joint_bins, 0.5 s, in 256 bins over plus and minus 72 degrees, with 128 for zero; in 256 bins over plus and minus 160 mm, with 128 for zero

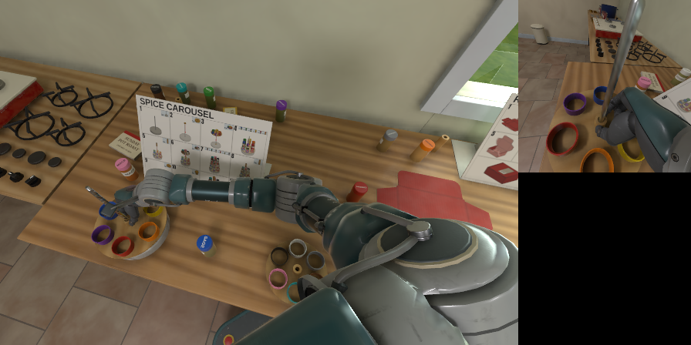R joints 38 12 -65 81 -147 45 -133, 524 172 89, -16 41 -90, 93 36 0, 10, tips 15 29 124, 15 63 125, 6 45 63, -10 43 56, -22 42 51. Torso joints 814. Base. Head -29 57. Camera 115 -35 742, 47 -26 -84, -48 -88 0

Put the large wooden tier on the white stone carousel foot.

127 127 127 124 128 124 127 29 126 114 132 126 141 132 128 128 128 128 128 128 128 128 128 128 128 128 128 128 128
